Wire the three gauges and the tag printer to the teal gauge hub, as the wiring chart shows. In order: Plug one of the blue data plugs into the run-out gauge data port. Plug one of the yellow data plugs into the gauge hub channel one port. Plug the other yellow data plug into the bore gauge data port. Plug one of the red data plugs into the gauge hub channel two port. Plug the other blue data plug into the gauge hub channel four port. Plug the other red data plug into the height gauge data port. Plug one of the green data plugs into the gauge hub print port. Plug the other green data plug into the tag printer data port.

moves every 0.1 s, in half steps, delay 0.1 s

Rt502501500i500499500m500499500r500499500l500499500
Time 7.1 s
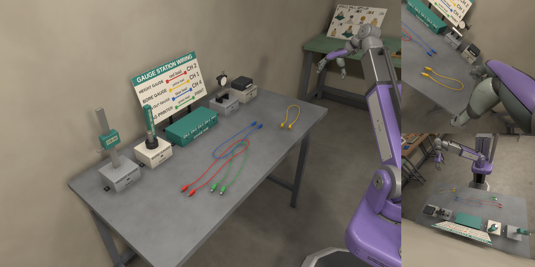C536 R644650556500600500424500565093t515490622i521603619m504605623r487605619l472601598e666613520

Rt500516500i500485504m500486501r499499500l501488506
Rt498523502i500480504m500478501r499487503l497489506
Rt498529502i500481503m499482502r498478504l494486506
Rt500524500i500491501m500478498r498478503l497481505
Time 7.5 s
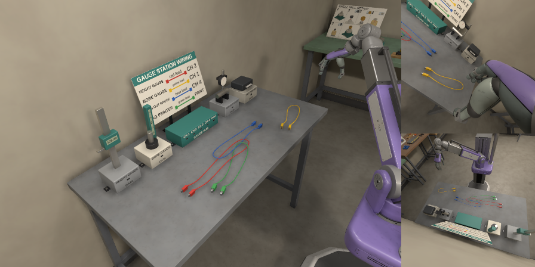C536 R644650556500600500424500565065t514508623i521587623m504588624r486598621l470591604e666613520

Rt501516499i500495500m501479496r499478501l499481504
Rt501509499m501479495r501478498l503482502
Rt501505499m501480493r502479497l505483500
Rm500481491r503479495l507483498
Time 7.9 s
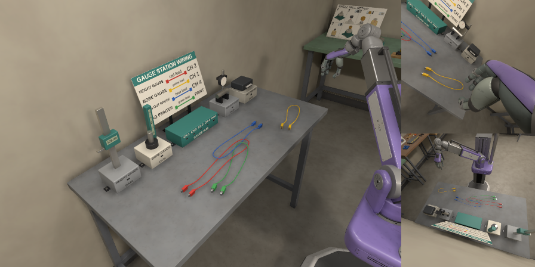C536 R644650556500600500424500565028t515528623i521580623m504563620r486568623l469568608e666613520

Rt500501499m500482489r503480493l507484497
Rm501484488r503481491l506485495
Rm501485487r502482489l505488495
Rm501489487r501486490l503492496
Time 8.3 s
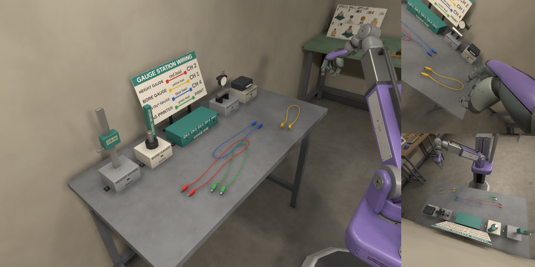C536 R644650556500600500424500565015t515530622i521580623m505540607r490543614l477548604e666613520

Rm500493489r501491491l503494496
Rm500497492r501494493l502496496
Rr501496493l502496496
Rr501496493l503496496
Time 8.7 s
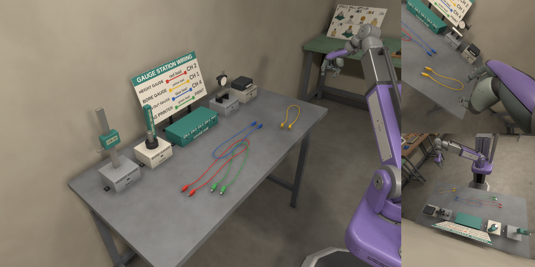C536 R644650556500600500424500565011t515530622i521580623m505531594r491531603l479539599e666613520

Rr501497493l503496495e500498500
Rr500498494l503497495e500498500
Rr500498494l503497496
R501502498r500499494l503497495e501500498
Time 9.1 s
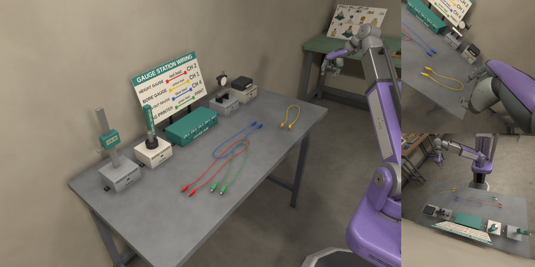C536 R644650556500600500424500565011t515530622i521580623m506531592r492527594l480535593e666613520

Rr500499494l503497495e501496496
Rr500499494l503498495e501494496
Rr500500494l503498495e499496497
Rr500500494l503499495e499494497
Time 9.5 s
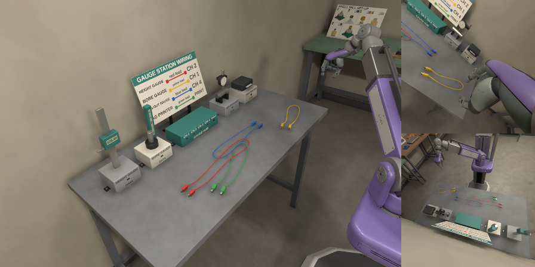C536 R644650556500600500424500565011t515530622i521580623m506531592r492525586l481531588e667612519

Rr500500494l502499495e497494497
Rr500501494l502499495e499496497
Rr500501495l502499494e501496498
Rl502499494e499494497
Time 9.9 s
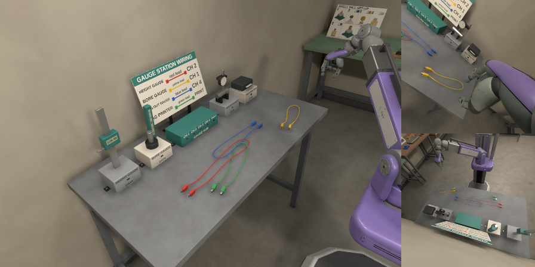C536 R644650556500600500424500565011t515530622i521580623m506531592r492525578l482530582e666612519

Rl502499494e499494497
Rl502499494e499494497
Rr499500501l502500494e499494497
Rl502500495e499492497
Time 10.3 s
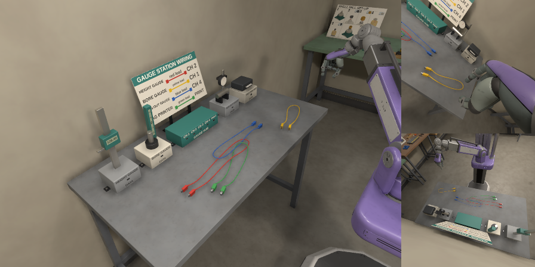C536 R644650556500600500424500565011t515530622i521580623m506531592r492526575l482528576e667610518

Re499494497
Re497492497
Re499494497
Re499492497
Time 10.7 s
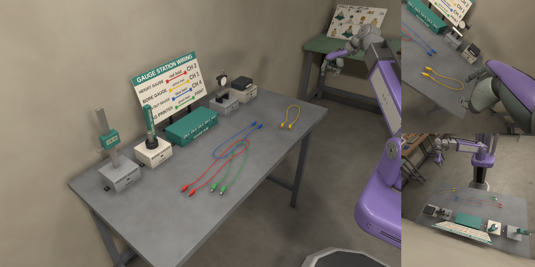C536 R644650556500600500424500565011t515530622i521580623m506531592r492525574l481528574e666609518

Re499492497
Re499492497
Re499492497
hold
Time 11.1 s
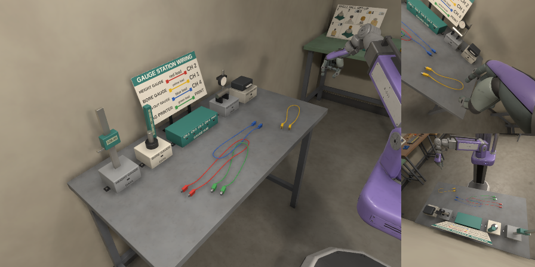C536 R644650556500600500424500565011t515530622i521580623m506531592r492525574l481528574e666608517

Re501496498
R499496497e498496499
hold
Re500498500
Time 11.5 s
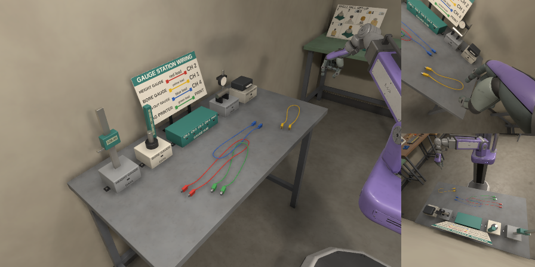C536 R644650556500600500424500565011t515530622i521580623m506531592r492525574l481528574e666607517

R500498500
hold
hold
hold
R485506499493508502500
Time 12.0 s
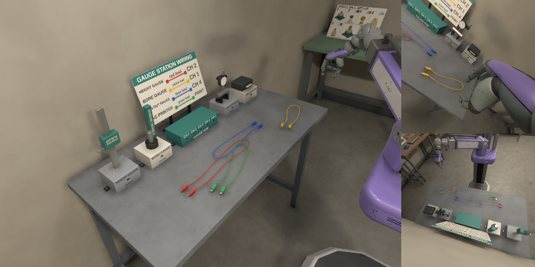C536 R644650556500600500424500565011t515530622i521580623m506531592r492525574l481528574e666606517

R471516498485516501500
R460524498474528501500
R456526496468538501500
R454528498467548498500
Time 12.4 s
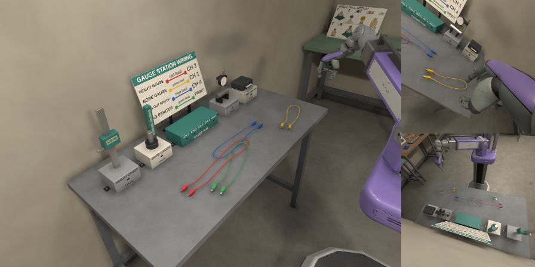C536 R639653556499599490432507573011t515530622i521580623m506531592r492525574l481528574e661608519

R452528497467552496500
R449530494470552495500
R447532493472554496500
R441536493475556493500
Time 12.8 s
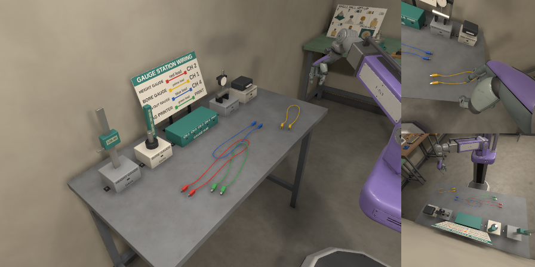C536 R629659554493594468461527588011t515530622i521580623m506531592r492525574l481528574e649610523

R439538492478558490500
R435540491481558489500
R431542489483558487500
R430544488489558485500
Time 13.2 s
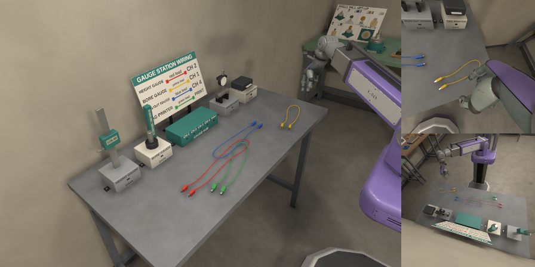C536 R616667552484589457500543590011t515530622i521580623m506531592r492525574l481528574e634615524

R428544488494560483500
R427546485498560482500
R427546485502560484500
R427546485509558482500
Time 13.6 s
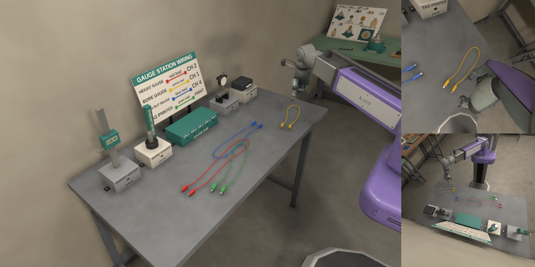C536 R601677550476589461542546578011t515530622i521580623m506531592r492525574l481528574e614622523

R427544485513558482500
R430544482519556484500
R432542483523556483500
R436542482527554485500
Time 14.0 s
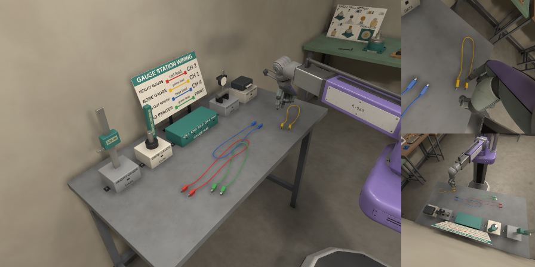C536 R586687547475595479575532557011t515530622i521580623m506531592r492525574l481528574e593631518

R440540484531552486500
R445538486535548487500
R447538487537546488500
R452540486535540492500
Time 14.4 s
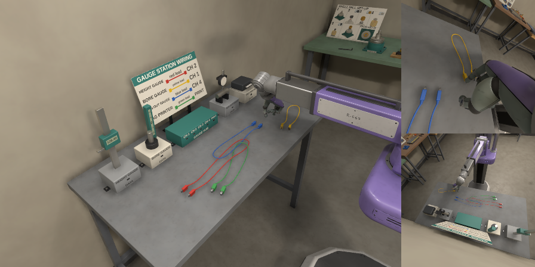C536 R573696545483598508594514531011t515530622i521580623m506531592r492525574l481528574e573642510

R457540488533532493500
R467538492521520495500
R477532493510510495500
R491518496
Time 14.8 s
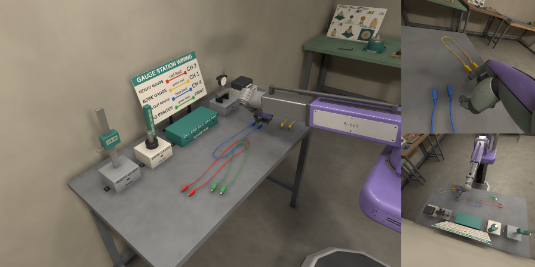C536 R564704544494594532599503510011t515530622i521580623m506531592r492525574l481528574e559653504

hold
R502500501500500500500
R502498501
R501500503
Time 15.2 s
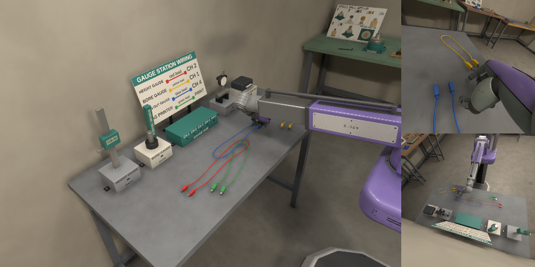C536 R563707543495594534600502509011t515530622i521580623m506531592r492525574l481528574e556656504

R503508516
R501520530
R502532535501502503500
R500538528
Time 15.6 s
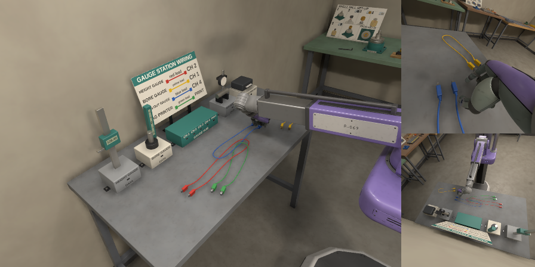C536 R563709546496594534600502509011t515530622i521580623m506531592r492525574l481528574e556658507

R501536513
R503528503500496500500
R505512498500480500500
R508502496500462500500
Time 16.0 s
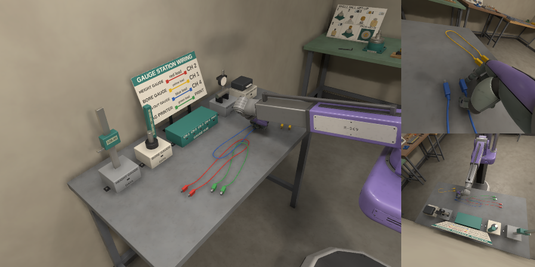C536 R563716550495594534600503509011t515530622i521580623m506531592r492525574l481528574e556665510

R512500496500450500500t499500500
R512500496500444500500t498500500
R513500499500442500500t496500500
R513500499502440501500t495500500
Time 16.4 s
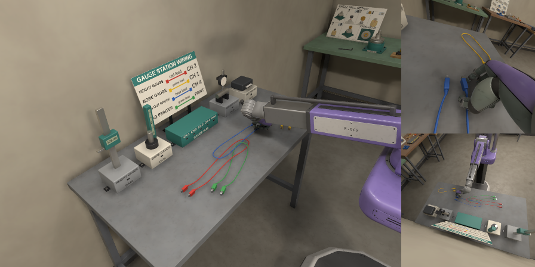C536 R564717550484594531592503539010t517530622i521580623m506531592r492525574l481528574e565665503

R513500500502440501500t493500499
R513500500500442500500t493500499
R512500502500442500500t494499499
R512500502502440501500t496500500
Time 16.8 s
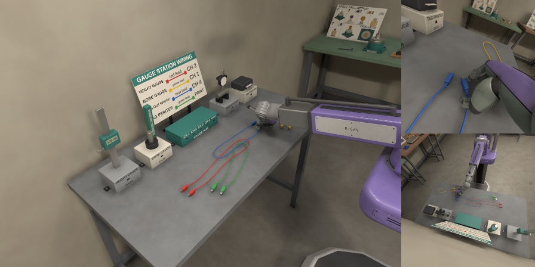C536 R565717549473594522568503573010t513530621i521580623m506531592r492525574l481528573e579664498

R512500502502440501500t500501500
R511502504500442500500t503502500
R511502506500442500500t505502500
R510500508502442501500t504503500
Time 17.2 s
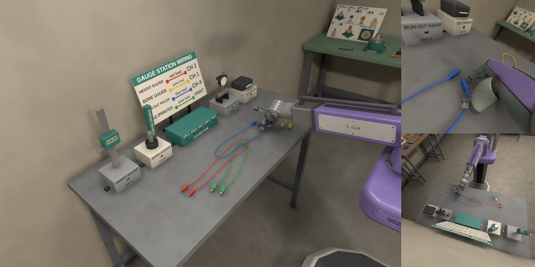C536 R567717549467594509533503594010t514530621i521580623m506531592r492525574l481528573e593664499

R509498510502446501500t502503500
R507496509502458501500t499502500
R504488501505490498500t496499501
R498478495509524493500t497497501
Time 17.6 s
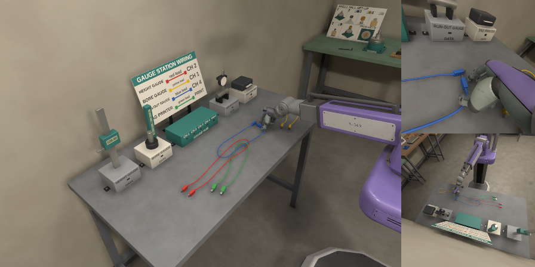C536 R568717551466594497497502600007t518533621i521580623m506531592r492525574l481528573e603664504

R495472492512544490500
R494474493515552489500
R494478493515554489500
R493480495515554489500
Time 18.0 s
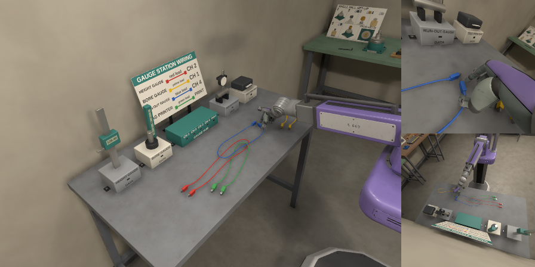C536 R568713550473596512521494598010t516531622i521580623m506531592r492525574l481528573e594661497

R491484495515554489500
R491488495515554489500
R489492494515554489500
R488494491515554489500
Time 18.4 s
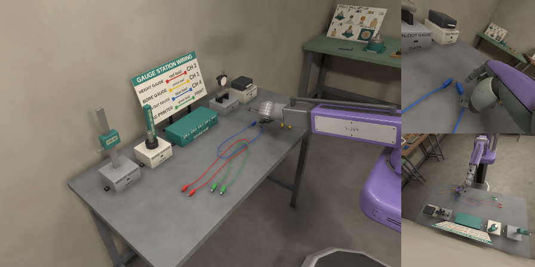C536 R567709549488595529554482582010t515530622i521580623m506531592r492525574l481528573e578662493

R488496491515552489500
R488498491515552489500
R486502491515552489500
R485506490512552490500
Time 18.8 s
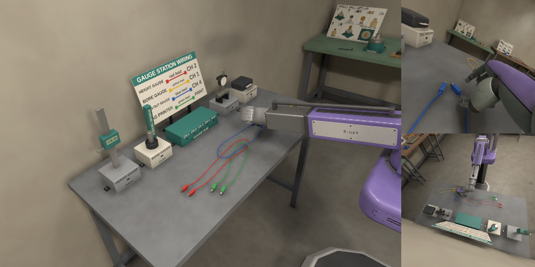C536 R565709548508591540578469555010t515530622i521580623m506531592r492525574l481528573e561666495

R486506491512544492500
R492504493509534493500
R496502494504520495500
R499500497
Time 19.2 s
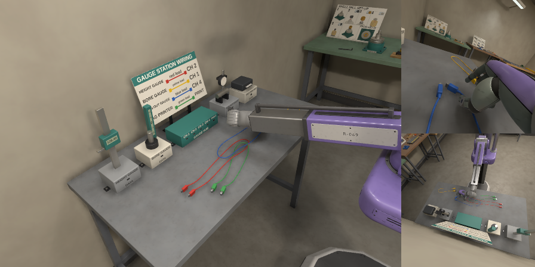C536 R563710546526587542588461527010t515530622i521580623m506531592r492525574l481528573e546671500

hold
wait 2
R502498501
R504498501
hold
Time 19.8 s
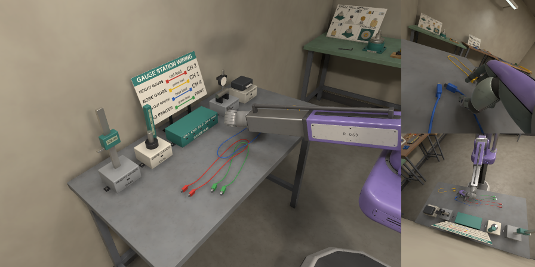C536 R562710546528587541589460524010t515530622i521580623m506531592r492525574l481528573e545672501

hold
hold
Rt502519496i500505500m500507511
Rt503526492m499513515
Rm499513514
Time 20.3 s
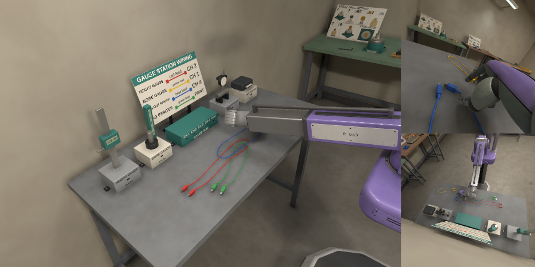C536 R563710546528587541589460524005t517538621i521582623m505534598r492525574l481528573e545672501

Rm500516513
Rm500517511
Rm500518510
Rm500519508
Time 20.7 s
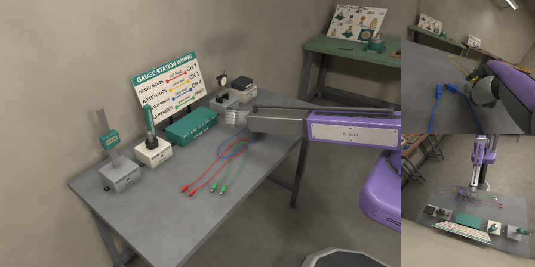C536 R563710546528587541589460524000t519556614i521585623m504555615r492525574l481528573e545672501

Rm500520507
Rm499520505
Rm499518502
hold
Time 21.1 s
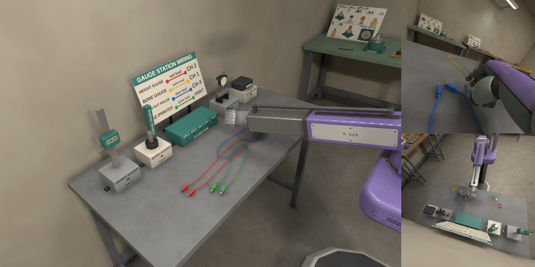C536 R563710546528587541589460524011t519556614i521585623m504579623r492525574l481528573e545672501

hold
R501506520500510500500
R500516540500520500500
R498530544500522500500
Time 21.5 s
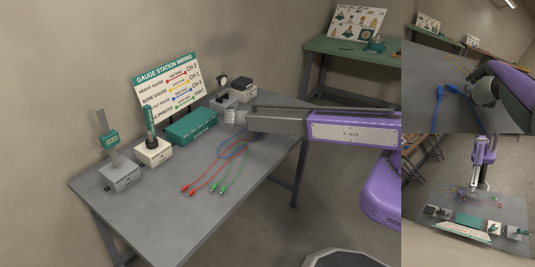C536 R563711548530587540589460520015t519556614i521585623m504588623r492525574l481528573e544673503

R501536530500518500500
R501532513500512500500
R502526505
R503516499
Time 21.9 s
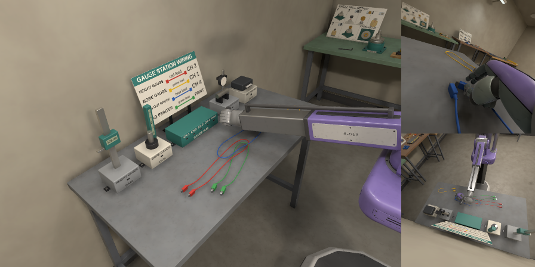C536 R562718554534587536591460509015t519556614i521585623m504588623r492525574l481528573e539679514

hold
hold
hold
Ri500485500m500486500
Ri500484500m500486501
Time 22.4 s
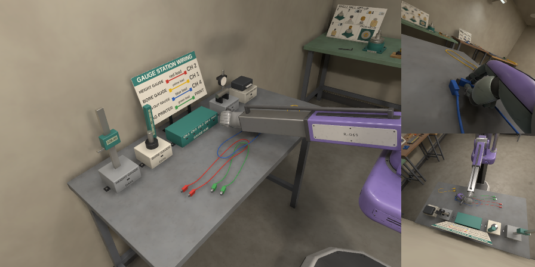C536 R562719554534587536591460509015t519556614i521584623m504587623r492525574l481528573e539681514

Ri500485499m500486500
R502500501t501501498i499481497m500487499
Rt501504496i499480496m500486498
Rt502507494i499482497m501486499
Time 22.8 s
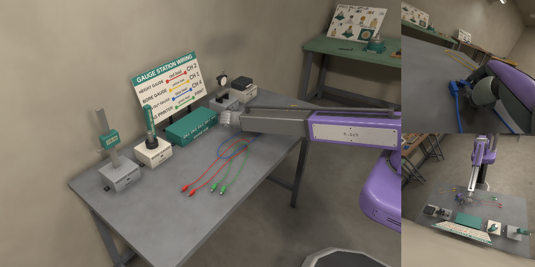C536 R563719554535586537591460509005t518552616i521572623m504572624r492525574l481528573e539680514

Rt503512491m501485497
Rt504517489i499486498
Rt504522487i499485497
hold
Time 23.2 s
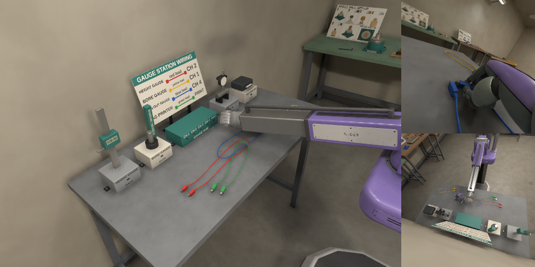C536 R563718554535586536591459509004t518551615i521571623m504570625r492525574l481528573e539680514

hold
Rt501506497i500494499
Rt501508495i500492499
R502492501501500503500t501511493
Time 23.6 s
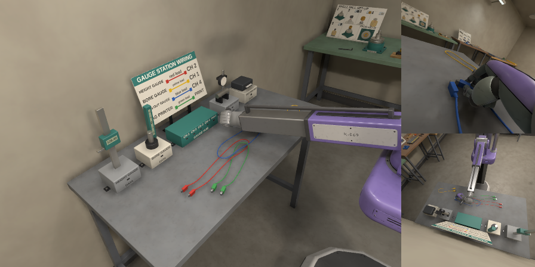C536 R563718554535586536591459509004t519553616i521573623m504570625r492525574l481528573e539680514

R503468499503500503500t501514491
R504446500495500513500t500516488m500490497
R509438499477500528500t499518486
R512446502463498537500
